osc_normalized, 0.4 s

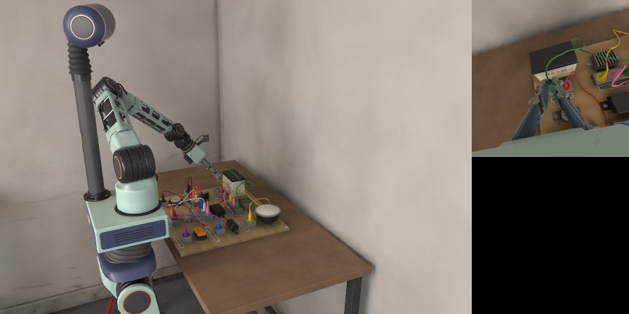R 458 413 114, 64 0 -77, 0 -100 0, 11. Base. Camera -200 -1309 873, 38 86 -35, 91 -41 -1

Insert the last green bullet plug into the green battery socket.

[-0.002, -0.003, -0.115, 0.000, 0.000, 0.000, 1.00, 0.000, 0.000, 0.000]
